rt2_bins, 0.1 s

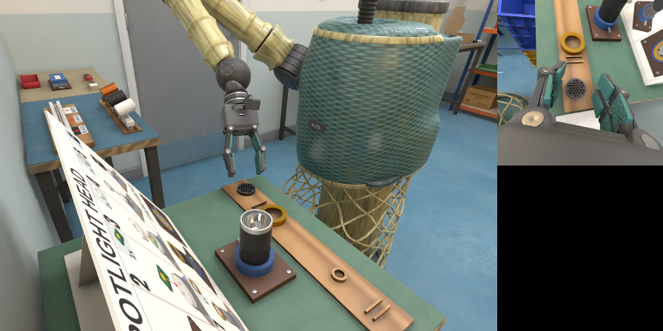R 522 59 67, 30 62 -72, 90 -44 0, 55. Camera 904 517 420, -56 -66 -51, -77 63 3

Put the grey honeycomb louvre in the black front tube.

0 129 131 123 128 128 128 130
